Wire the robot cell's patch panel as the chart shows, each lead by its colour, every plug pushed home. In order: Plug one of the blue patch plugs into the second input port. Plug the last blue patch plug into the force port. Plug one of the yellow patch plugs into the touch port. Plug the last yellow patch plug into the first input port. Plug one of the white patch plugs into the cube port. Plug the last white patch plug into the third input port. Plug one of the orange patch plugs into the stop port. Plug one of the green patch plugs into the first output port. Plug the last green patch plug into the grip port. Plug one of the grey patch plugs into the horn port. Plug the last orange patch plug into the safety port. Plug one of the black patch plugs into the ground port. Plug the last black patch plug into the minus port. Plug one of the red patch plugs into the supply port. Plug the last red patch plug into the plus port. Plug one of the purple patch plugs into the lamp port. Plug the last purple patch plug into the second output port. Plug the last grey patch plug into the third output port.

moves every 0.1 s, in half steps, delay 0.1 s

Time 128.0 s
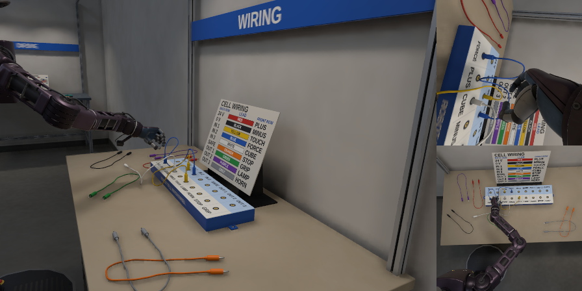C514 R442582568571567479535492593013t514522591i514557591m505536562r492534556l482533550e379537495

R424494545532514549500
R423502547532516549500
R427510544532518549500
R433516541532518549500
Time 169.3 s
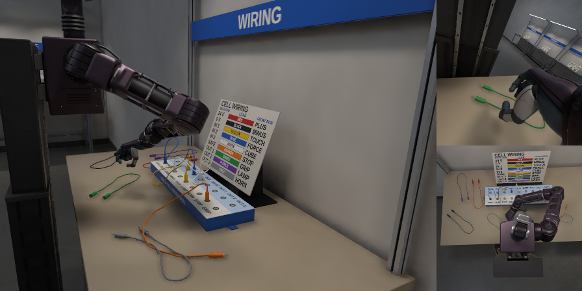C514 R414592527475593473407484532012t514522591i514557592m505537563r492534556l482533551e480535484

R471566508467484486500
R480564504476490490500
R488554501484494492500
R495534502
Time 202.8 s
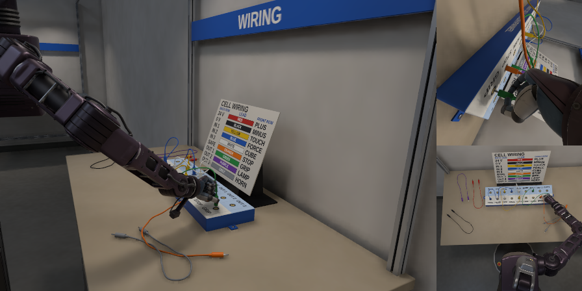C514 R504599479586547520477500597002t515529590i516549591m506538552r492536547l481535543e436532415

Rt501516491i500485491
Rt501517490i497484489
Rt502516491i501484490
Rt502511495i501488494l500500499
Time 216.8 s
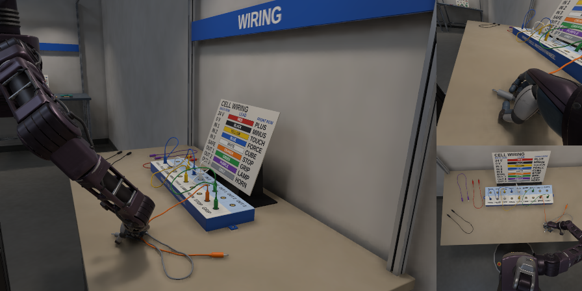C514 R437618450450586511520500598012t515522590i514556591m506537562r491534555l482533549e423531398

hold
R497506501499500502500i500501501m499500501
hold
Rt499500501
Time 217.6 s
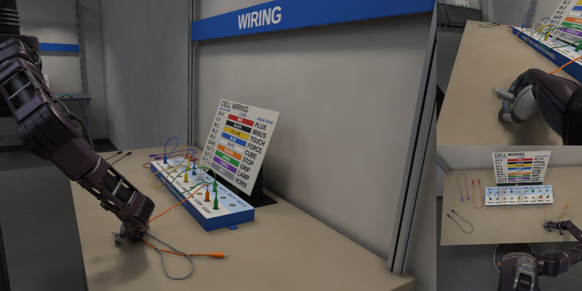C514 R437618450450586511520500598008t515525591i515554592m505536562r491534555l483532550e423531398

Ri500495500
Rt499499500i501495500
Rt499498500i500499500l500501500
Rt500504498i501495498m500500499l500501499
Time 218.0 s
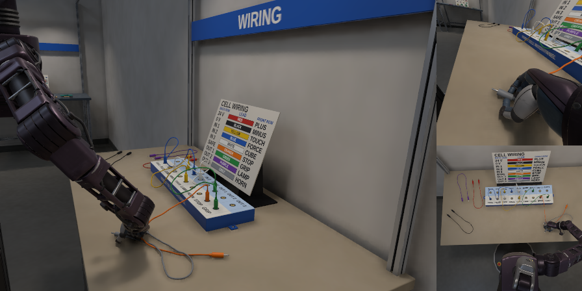C514 R437618450450586511520500598004t516526590i515549591m505536563r491534555l483532550e423531398

R496496500t500511495i502490494m501500497r500500498l500500498
R496482500t501517491i503484490l500500498
R497462501t501518490i503484489m500500497r500500498
R499448502t502514494i502487493m500500497r500500498l501500498
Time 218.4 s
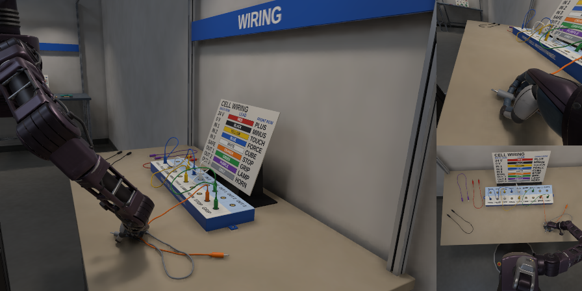C514 R437617450450586510520500598001t515528589i516547590m506536560r492534554l482533548e423529396

R499444502t501509497i501491496r500500498
R499448502m500500497r500500498l501500498
R499464502i502491496r500500498l500500498
Rm500500497r500500498
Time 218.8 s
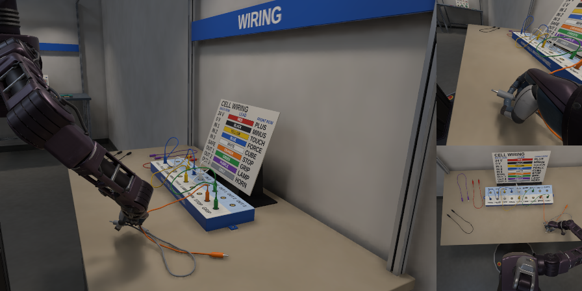C514 R437607450450586510520500598002t514528590i515548591m505537556r492534552l483533546e422522393

Rr500500498l500500498
hold
Rm500501498r500501498l500501499
hold
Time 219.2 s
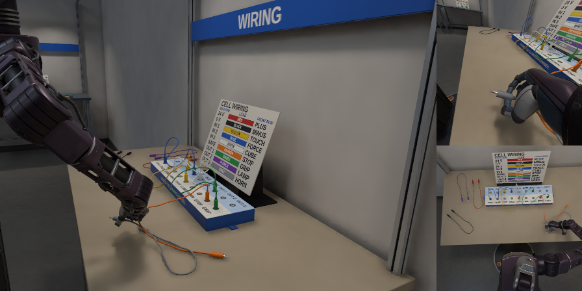C514 R437606450449586510520500598002t514528590i517548592m505537554r492534549l482533544e422522393

hold
hold
R496484536504494491500r500501499l500501499
R491468569509490482500
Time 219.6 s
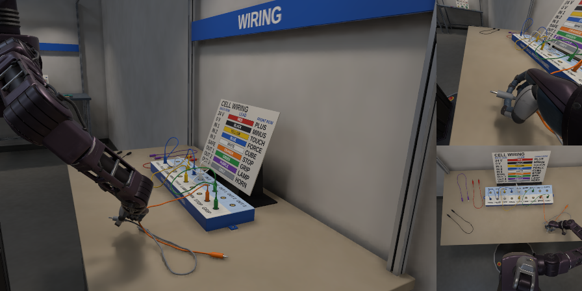C514 R437606450450586510520500598002t514528590i517548592m505538553r492535548l482534544e422522393

R481458598511484477500
R468462605510482476500e518496513
R455468605509480478500
R448476601511480478500
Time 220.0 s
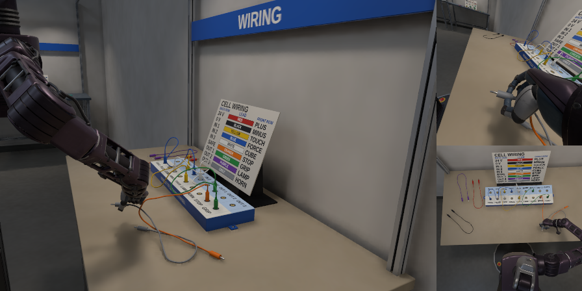C514 R433599467461592511509492599002t514528590i517548592m505538553r492535547l482535543e425522395

R442482596509480482500r499501499
R441488589507480481500
R439490584506480483500
R441492580507478481500
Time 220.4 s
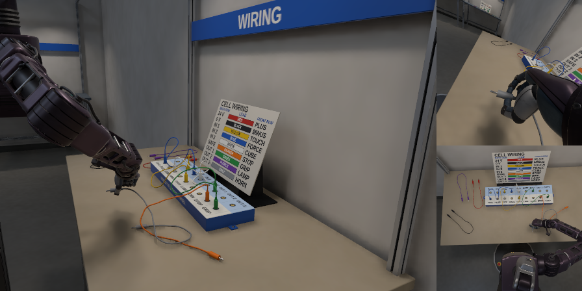C514 R423596485472595512494486599002t514528590i517548592m505538553r491536547l482535543e430526402

R447494576506476478500
R457490573507476472500
R491480560511478465500
R529468541511482459500
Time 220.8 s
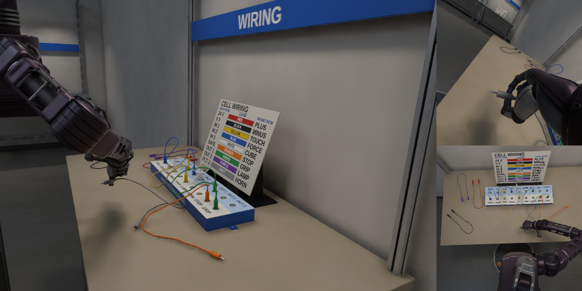C514 R414595499484598513477484596002t514528590i517548592m505538553r491536547l482535543e434532411

R566458519512488457500e513472500
R583452508511492459500e512458488
R591448500511496459500
R591444500511498461500
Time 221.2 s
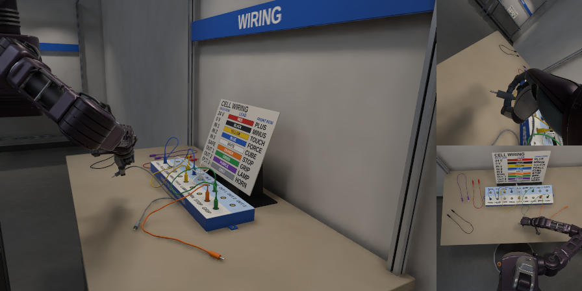C514 R427587503510597520465485592002t514528590i517548592m505538553r491536547l482535543e436526410

R589438506509500460500
R587434509509500460500
R580436515509500460500
R578438518509500460500
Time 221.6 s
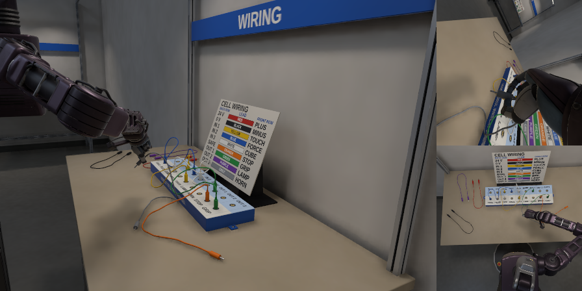C514 R445575504534590526461488591002t514528590i517548592m505538553r491536547l482535543e437521408

R581444522510500458500
R582458523509500455500
R588484521510500453500
R590510517510498456500t502510496i500490494
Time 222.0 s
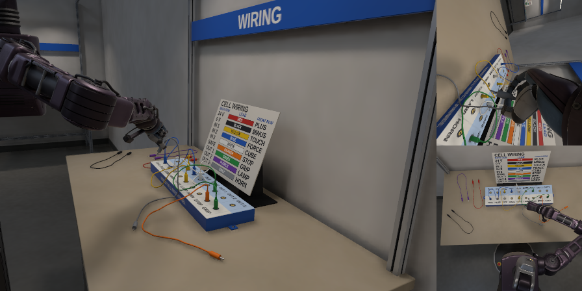C514 R462565508558576531458494591002t514528590i517548592m505538553r491536547l482535543e438520410

R587542509511496461500t502512495i500488493
R581568502510496467500t503514493i501486491
R571588497509496473500t503516492i502485490
R562592492506496478500t503517490i502483488
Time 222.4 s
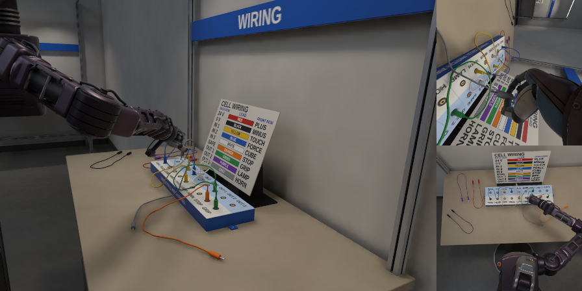C514 R479573510573557537456499590002t514528590i516548592m505538553r491536547l482535543e438527414

R548586493505496485500t504519489i504482487
R538574492504498488500t503519489
R526560493504498493500
R520546492503500495500t503517491i504484489
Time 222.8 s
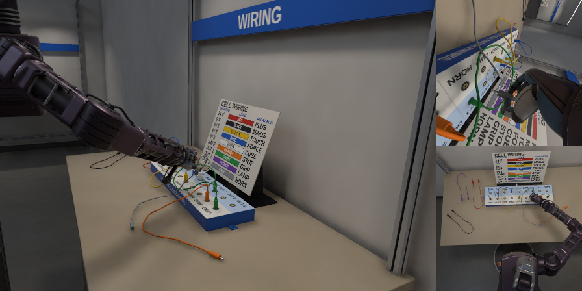C514 R488588508577549541453500588001t514529590i515547592m505538553r491536547l482535543e438534420

R511526496502500496500t502512494i503488493l500501500
R503512499t502509496i502491495
hold
Rt501509496
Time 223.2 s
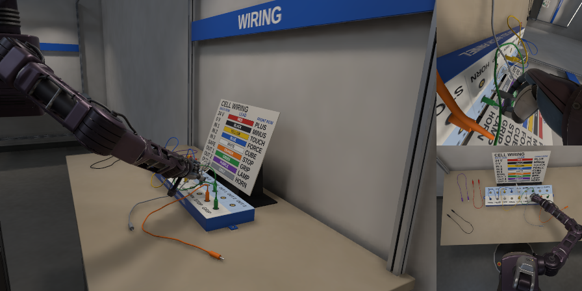C514 R491592508578547542453500588002t514528590i516548592m505538553r491536547l481536543e438536422

hold
hold
hold
hold
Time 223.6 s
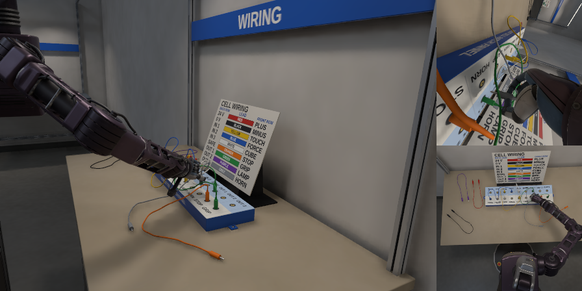C514 R491592508578547542453500588002t513528590i517548592m505538553r491536547l481536543e438536422

hold
R493514505
R487526509
R487524509
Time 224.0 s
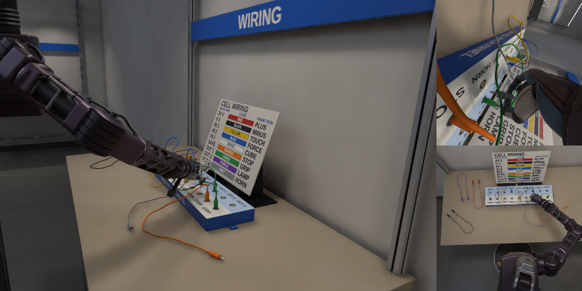C514 R490595508578547542453500588002t513528590i517548592m505538553r491536547l481536543e437537423

hold
hold
hold
hold
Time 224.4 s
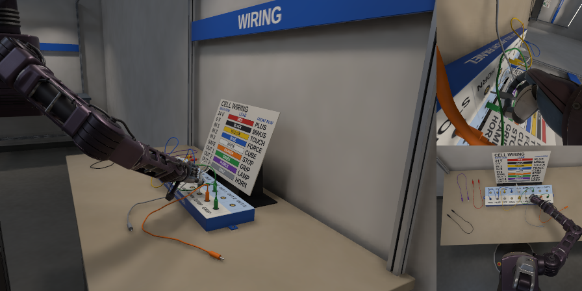C514 R489596509578547541453500588002t513528590i517548592m505538553r491536547l481536543e436539423

hold
hold
R498504504
R498508504
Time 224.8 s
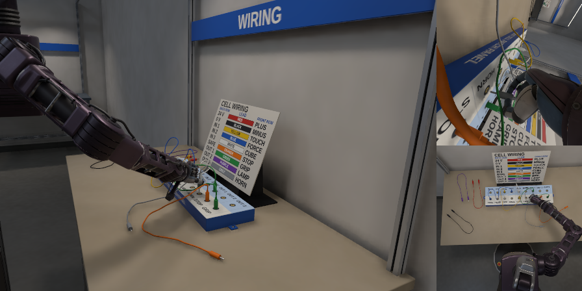C514 R489596509578547541453500588002t513528590i517548592m505538553r491536547l481536543e436539423

R498510504
R498508504
R496506503
R497506501
